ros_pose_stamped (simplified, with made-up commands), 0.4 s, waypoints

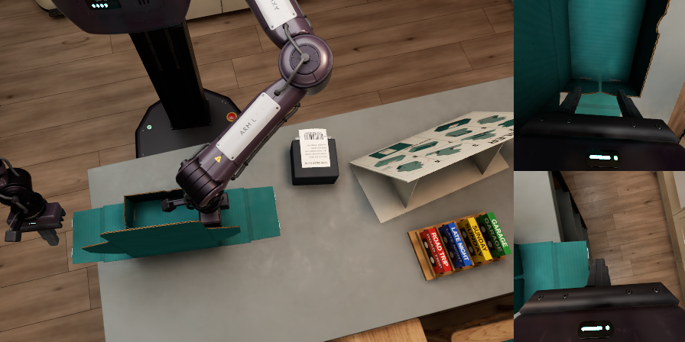R 512 -309 54, 42 -2 -91, -1 -100 2, 0. L 502 110 86, 1 0 -100, -100 1 -1, 67. Base. Camera 741 189 1075, -32 4 -95, 13 99 0
right_pose: {position: {x: 0.5117, y: -0.3086, z: 0.0544}, orientation: {x: 0.977, y: -0.004, z: 0.214, w: 0.009}}
right_gripper: {position: 0.0000}
left_pose: {position: {x: 0.5018, y: 0.1104, z: 0.0855}, orientation: {x: -0.702, y: 0.712, z: -0.002, w: 0.003}}
left_gripper: {position: 0.0671}
base: {forward: 0.0000, left: 0.0000, turn_left: 0.000}

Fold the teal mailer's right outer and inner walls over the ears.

right_pose: {position: {x: 0.5173, y: -0.3044, z: 0.0244}, orientation: {x: 0.977, y: -0.004, z: 0.214, w: 0.010}}
left_pose: {position: {x: 0.4998, y: 0.1126, z: 0.0757}, orientation: {x: -0.702, y: 0.712, z: 0.002, w: 0.000}}
left_gripper: {position: 0.0661}
base: {forward: -0.0002, left: 0.0005, turn_left: 0.000}
